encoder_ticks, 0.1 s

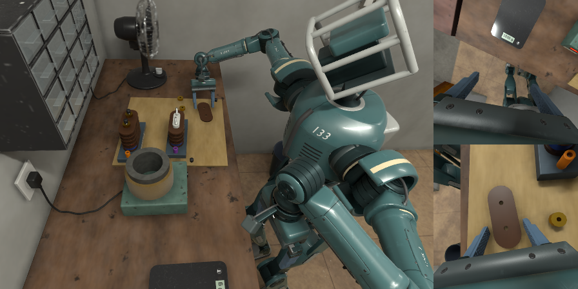R joints 90 106 -110 91 -61 76 -109, 260 -525 926, 6 47 -88, 100 -9 1, 72. L joints 108 63 -75 123 -65 110 -114, 329 248 1178, 0 -1 -100, 0 -100 1, 110. Torso joints 444. Base. Camera 562 462 1747, -25 -64 -72, -95 30 6
3073,3256,792,3086,1350,2914,813,72,3273,2763,1198,3449,1310,3303,752,110,444,0,0,2048

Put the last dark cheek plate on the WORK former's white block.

3073,3256,792,3086,1350,2914,813,32,3273,2763,1198,3449,1310,3303,752,110,444,0,0,2048
